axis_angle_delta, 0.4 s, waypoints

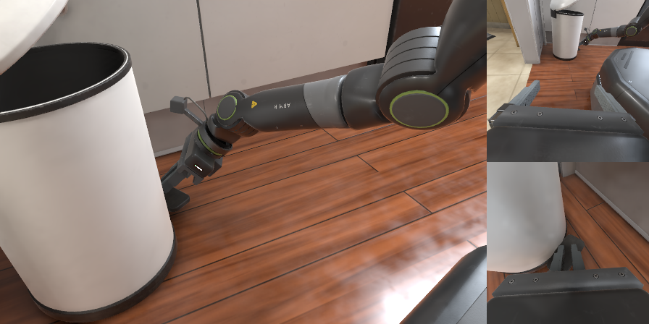R 641 -375 69, 69 26 -67, 35 -94 0, 13. L 254 327 290, 54 -76 -36, -81 -59 1, 110. Camera 271 68 488, 34 -75 -57, -93 -37 -7

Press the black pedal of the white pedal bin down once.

right position: -2.8 -2.9 4.4; rotation: 0.84 -0.52 -0.15 0.4; gripper: 8.2
left position: 0.0 0.0 0.0; rotation: 0.43 -0.88 0.19 0.1
